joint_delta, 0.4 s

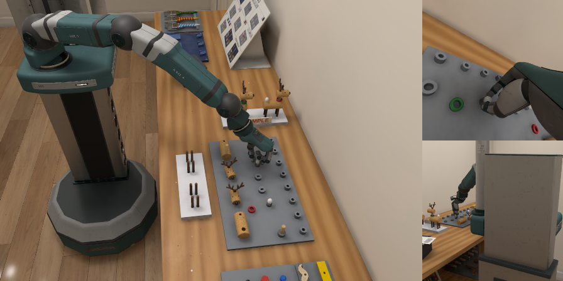R joints -60 72 51 20 0, 424 674 856, 0 0 -100, 49 87 0, 4, tips 15 32 124, 16 59 126, 6 44 74. Torso joints 673. Base. Camera 1159 405 1707, -70 10 -71, 12 99 2

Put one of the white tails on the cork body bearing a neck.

R500489506505500496t500505499i500495498m500500497 B500500500
